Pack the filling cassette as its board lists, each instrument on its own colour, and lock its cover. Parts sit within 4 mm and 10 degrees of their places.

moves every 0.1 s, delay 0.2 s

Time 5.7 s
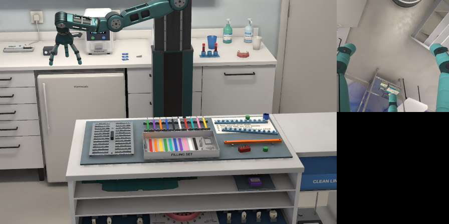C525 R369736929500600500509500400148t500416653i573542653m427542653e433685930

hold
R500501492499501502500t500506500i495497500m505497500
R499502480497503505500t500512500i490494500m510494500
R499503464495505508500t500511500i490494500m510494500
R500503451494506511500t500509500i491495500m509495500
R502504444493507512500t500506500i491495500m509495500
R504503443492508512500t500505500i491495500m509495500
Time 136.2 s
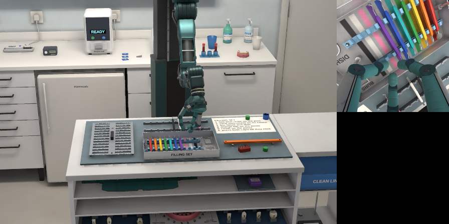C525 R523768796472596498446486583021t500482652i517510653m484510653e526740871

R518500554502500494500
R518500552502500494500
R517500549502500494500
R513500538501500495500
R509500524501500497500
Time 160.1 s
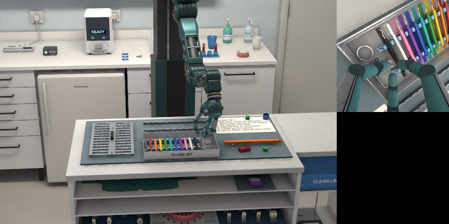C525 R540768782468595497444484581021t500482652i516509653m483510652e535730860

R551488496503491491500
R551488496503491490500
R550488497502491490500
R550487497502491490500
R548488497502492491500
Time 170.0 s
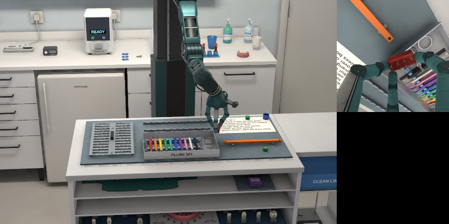C525 R552766794500600499409499459039t500484652i546526652m488507652e529703853

R483511507500487500500
R489511505500493501500
R494507503
hold
R500499500500500500500
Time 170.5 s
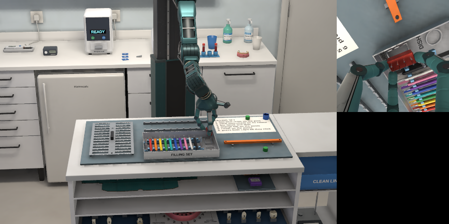C525 R543771799500600498422499437039t500484652i546526652m488507652e526704854

hold
R500500500
R500504500
R501508500500499500500
R501514500
R501517499499499500500
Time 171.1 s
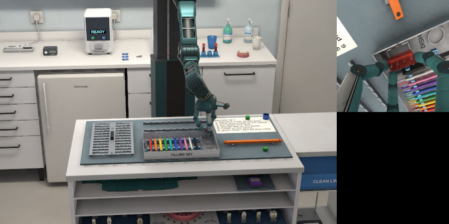C525 R542772799500600498423499437039t500484652i546526652m488507652e526704854

R500517500499499500500
R500513500
R500509500
R500505500
R500502500
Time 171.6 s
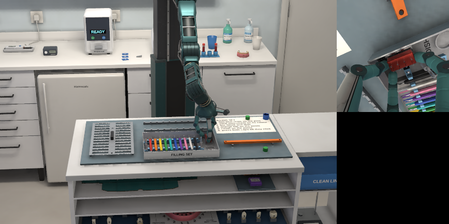C525 R542780799500600498424498435039t500484652i546526652m488507652e526700851

Rt500500501i496498500
Ri494496500
Ri491495499
Rt500501500i502501500
Ri508504500
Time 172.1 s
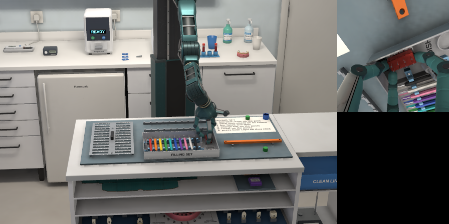C525 R542781799500600498424498435039t500484653i546527653m488507652e526699850

Rt500502498i510506499
Rt500502498i510506499
Ri503502500
Ri499499500
Rt500500501i496498501
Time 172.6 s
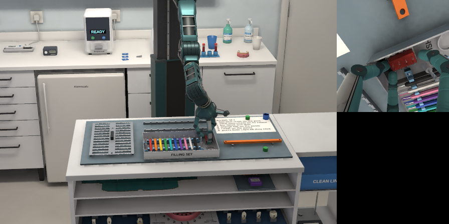C525 R542781799500600498424498435045t500485652i555532652m488507652e526699850

Rt500499502
hold
Rt500498502
Rt500497502
hold
Rt500496501
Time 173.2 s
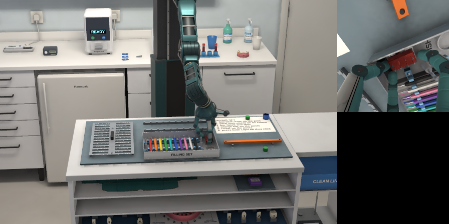C525 R542781799500600498424498435044t500485653i553531653m488507652e526699850

Rt500496500
R501501500t500496499
R501499500t500496499
R501496501t500498499
R500493501t500502500
R500492501
R499490501t500503500
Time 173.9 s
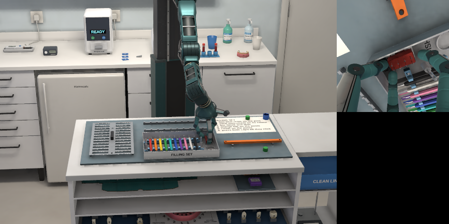C525 R542780799500600498424498435047t500480652i553531653m488507652e526700851

R500484501t500502500
R500479501
R500481501
R500487501
hold
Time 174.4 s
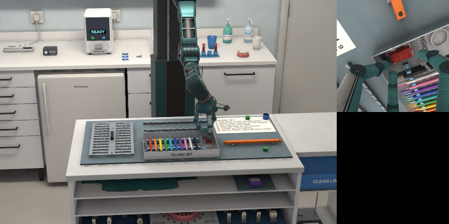C525 R542773799500600498424498435044t500484652i553531653m488507652e526704854

R500498500
hold
hold
R506498501500502500500t500486500i473485499m486508500
R514495504501503500500
R527490510501506499500i478487499
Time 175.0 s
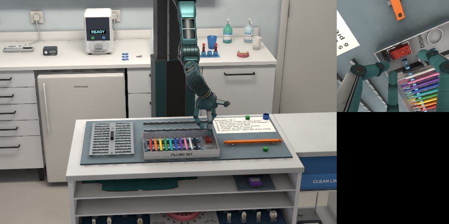C525 R542770800500600498424498435044t500484652i553531653m488507652e526705855

R538485514502509499500
R546483517502511500500
R549482517502511500500
R549483518502512500500
R549482518503512500500
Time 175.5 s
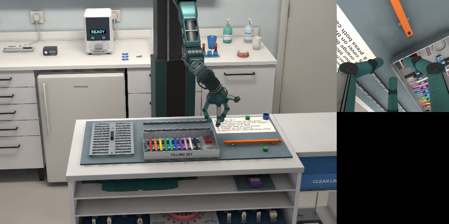C525 R557764804500600500416500445044t500470652i527515652m474515652e532709860

R549482518503512500500
R548481518502512500500
R545481524502512500500
R541482530502512500500
R536482537502511500500
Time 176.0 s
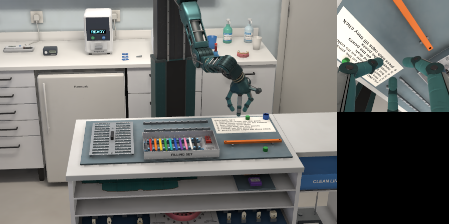C525 R582755813500600504407501464044t500470652i526515652m474515652e543711865

R533482540502511500500
R531482541503512500500
R530483542503512501500
R530483542503511501500
R530483542502511501500
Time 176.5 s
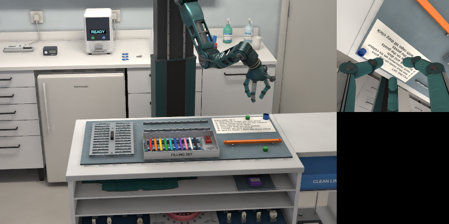C525 R602745831501600507401502484044t500470652i526515652m474515652e552716874

R529483540502511501500
R527484537502510501500
R520488528502507500500
R513492518501505500500
R506497508
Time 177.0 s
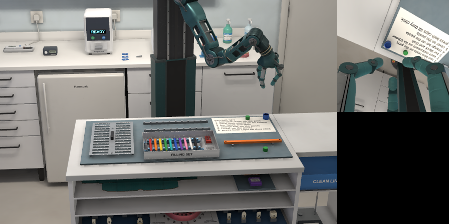C525 R617737852500599511400500503044t500470652i526515652m474515652e560717884

hold
R500500500501500500500
hold
hold
hold
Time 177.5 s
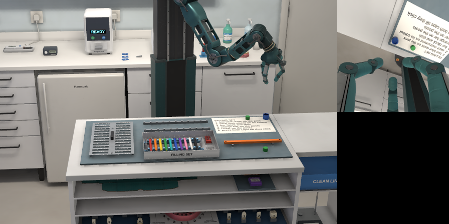C525 R621735857501599512400500507044t500470652i526515652m474515652e562717886

R500504499e500504500
R499510499e500510500
R499518500e500518500
R500523500e499523501
R500529500e498525502
R500526500e498523501
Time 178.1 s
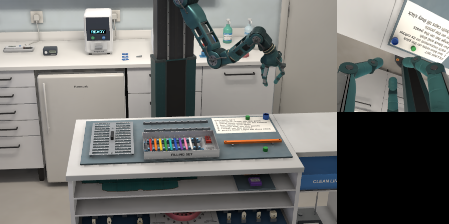C525 R620739857501599513400500507044t500470652i526515652m474515652e562720886

R500523500e499522501
R500520500e500521500
R500521500e500521500
R500520500e500521500
R500521500e500521500
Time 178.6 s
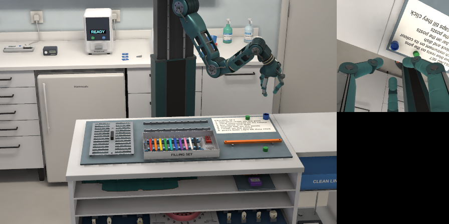C525 R621751857501599512400500507044t500470652i526515652m474515652e562732886

R500520500e500521500
R500520500e500521500
R500518500e501521500
R500515500e502520498
R500509500e502513498
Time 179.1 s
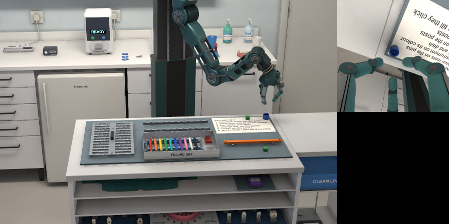C525 R621762857501599512400500507044t500470652i526515652m474515652e562743886

hold
hold
hold
hold
R500501500
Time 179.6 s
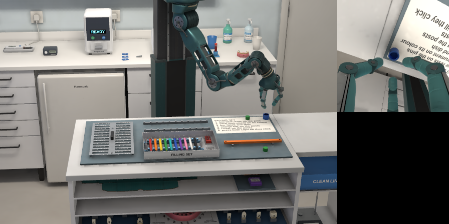C525 R621766857501599513400500507044t500470652i526515652m474515652e562748885

R500506500
R499512501
R499522502
R500528503
R500528502
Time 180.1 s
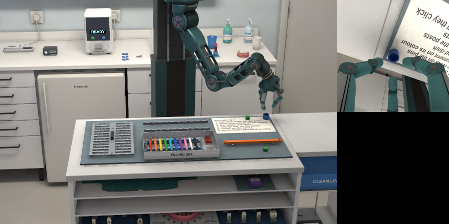C525 R621769857501599513400500507044t500470652i526515652m474515652e562749886

R500523501
R500516500
R500510500
R500504500
hold
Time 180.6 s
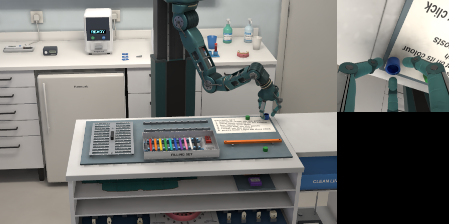C525 R621781858500599513400500507044t500470652i526515652m474515652e558753890

hold
Rt500502500i498499500m502499500
Rt500508500i493496500m507496500
Rt500509500i492496500m508496500
Rt500503499i495497498m505497498
Rt500501500i499499500m501499500
Rt500504500i496498500m504498500
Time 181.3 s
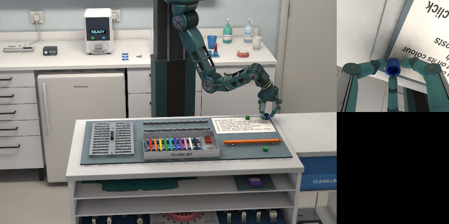C525 R621782858501599513400500507032t500477652i521512653m479512653e557753890

Rt500505499i495497498m505497498
Rt500509497i488493495m511493495
Rt500511494i484491491m515491491
Rm514492492
R500499500i486492492m514492493
